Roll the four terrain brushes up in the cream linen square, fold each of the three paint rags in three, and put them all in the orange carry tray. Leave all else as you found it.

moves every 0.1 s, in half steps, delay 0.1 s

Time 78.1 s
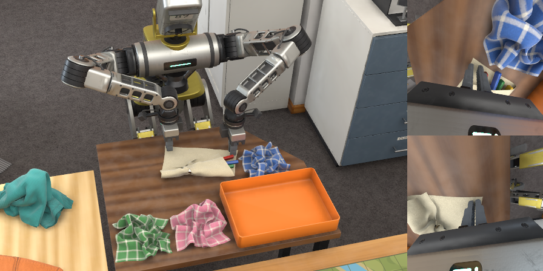C543 R477842605500600500479500598004e410760601 L531843601500600500522500402010e579760647

R491502504 L490506514
R485502503 L483506521
R481504504500500500497 L478506528
R480504507 L479506529
R480506507501500502507 L479504529
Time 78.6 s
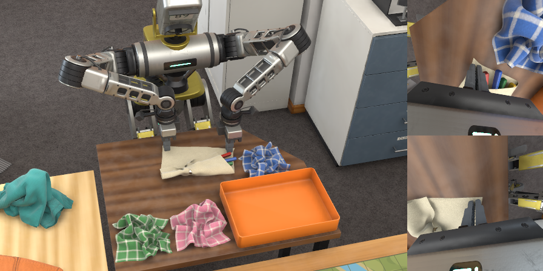C543 R475843606500600499479501598000e408761602 L528843605500600499522499402003e579758647

R482506505 L479504529
R480504507 L479506529
R480504507 L479506529
R480504507500500500500 L479506529
R480504507 L479504529
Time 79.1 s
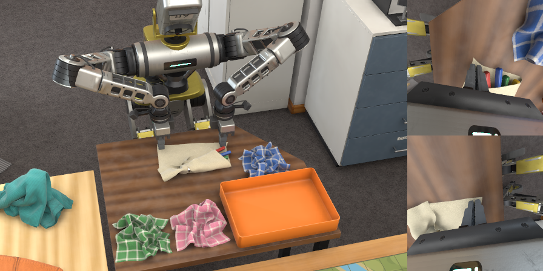C543 R470843607500600500479500598004e403761603 L522843612500600499522499402003e577756647

R479504505 L479504529
R480504507 L479504529
R480504507 L479506529
R480504507 L479504529
R482504505 L481504525
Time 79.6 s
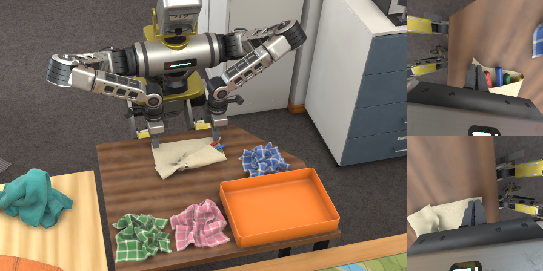C543 R465843609500600499479501598004e397762605 L517843620500600499522499402003e574754647

R486506505 L487504519
L494504512
R496506501
hold
hold
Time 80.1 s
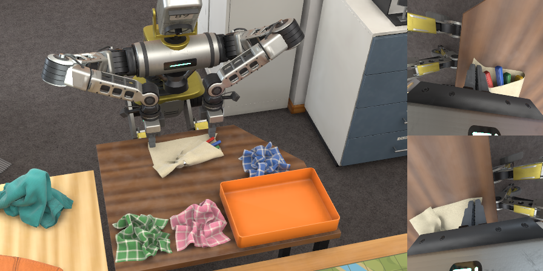C543 R462843610500600499479501598004e394763606 L514843623500600500522500402003e573753646

hold
R497494500501494502500 L498492501503504500504
R497482500501486502505 L498480501503508500506
R500470497500478500500 L497470500500514500500
R501466494500470500506 L498468497500518500500
R503476493501468502500 L497478495500518500500
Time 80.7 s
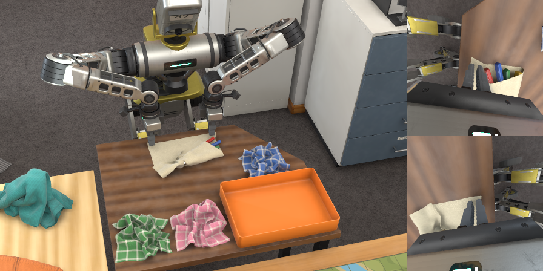C543 R462839609500600500469500595007e393762607 L513839624500600500516500401008e574753648

R503488490501466502500 L495492493500518500504
R504494488500466500500e503500498 L494498495500520500500
R502496486500466500505 L493498493500520500503
R506496484500466500500 L493498493500518500500
R506498481500466500500 L491498491500516500503
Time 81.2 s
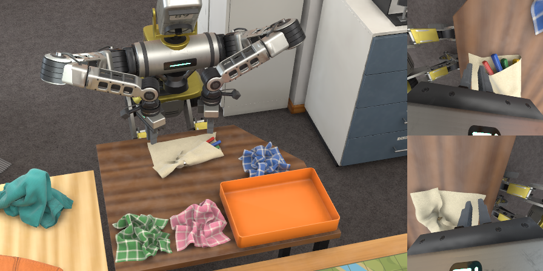C543 R463835607499600500441499581015e393762607 L512836622500600501498501400015e574753647

R505496479500466500500 L489498491500516500500
R505496479500466500505 L489498491500518500500
R508498477500466500500 L489498491500518500500
R507498475500466500500 L489498491500518500504
R507498475500466500500e507502495 L488500489500518500500e490500492
